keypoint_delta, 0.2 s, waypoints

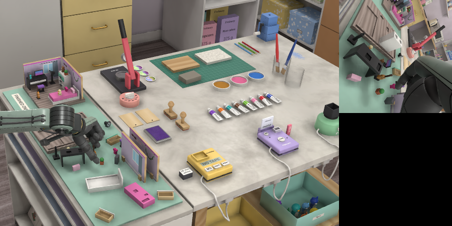R -187 1095 1498, 47 88 5, -7 -2 100, 44, tips 20 13 148, 19 99 150, 8 53 89, -13 48 79. Camera 1951, 3 53 85, 100 -5 0

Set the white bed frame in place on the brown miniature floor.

R519511451511496526491497513t500499500i500500500m500500500r500500500
